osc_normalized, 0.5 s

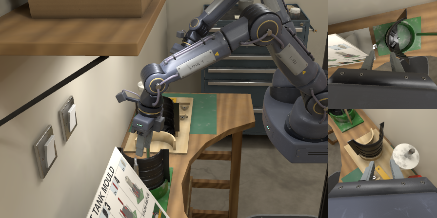R 532 -206 1025, 49 46 -74, 78 -60 15, 40. L 600 361 1023, 19 -2 -98, -32 -94 -5, 40. Base. Camera 464 1363 1662, 6 -89 -45, -100 -5 -3

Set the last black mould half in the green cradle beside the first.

[0.116, 0.174, -0.021, -0.129, -0.155, -0.348, 0.28, -0.314, 0.212, 0.059, -0.261, -0.413, -0.218, 0.28, 0.000, 0.000, 0.000]
